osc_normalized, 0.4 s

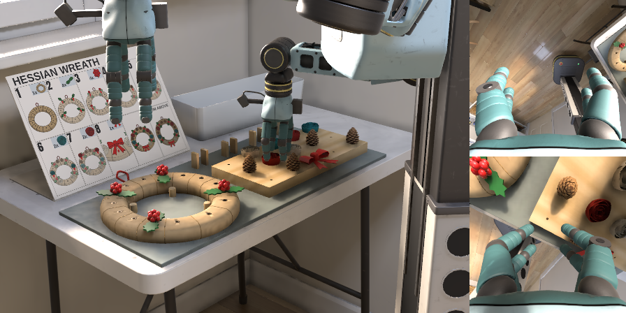R 171 -330 107, 1 0 -100, -27 -96 -1, 39, tips 18 -28 131, 19 28 131, -19 28 131, -19 -27 131. L 427 307 442, 0 0 -100, 0 -100 0, 112, tips 19 66 131, 19 -66 131, -19 -66 131, -19 66 131. Base. Camera 341 1297 754, -4 -93 -37, -100 5 -1

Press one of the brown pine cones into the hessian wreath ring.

[-0.232, -0.185, -0.031, 0.009, -0.004, -0.256, 0.29, 0.000, 0.000, 0.000, 0.000, 0.000, 0.000, 0.000, 0.000, 0.000, 0.000, 0.000, 0.000, -0.003, -0.002, 0.001, 0.000, 0.000, 0.000, -1.00, 0.000, 0.000, 0.000, 0.000, 0.000, 0.000, 0.000, 0.000, 0.000, 0.000, 0.000, 0.000, 0.000, 0.000, 0.000]
